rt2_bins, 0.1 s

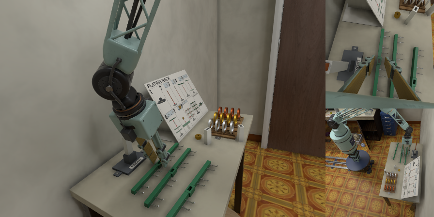R 943 -111 37, -1 -37 -93, -100 0 1, 40. Camera 622 303 404, 53 -78 -33, -84 -53 -10

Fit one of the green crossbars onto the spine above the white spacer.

0 128 128 126 128 128 128 197
